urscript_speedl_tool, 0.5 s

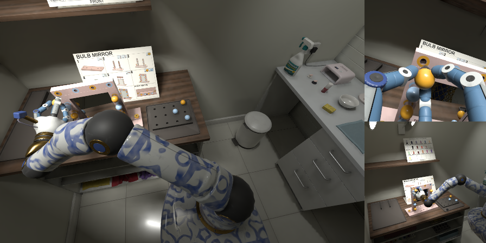R -484 461 404, -23 0 97, 95 20 23, 23, tips 0 -20 146, 16 9 146, -18 10 146. Base. Head -10 55. Camera 755, 0 82 57, 100 0 0

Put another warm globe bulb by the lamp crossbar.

speedl(in_tool([0.003, -0.007, 0.009, 0.02, 0.00, -0.02]), a=5)
rq_move(240)
set_thumb([0.000, 0.000, 0.000])
set_index([0.000, 0.000, 0.000])
set_middle([0.000, 0.000, 0.000])
set_base([0.000, 0.000, 0.000])
set_head([0.00, 0.00])
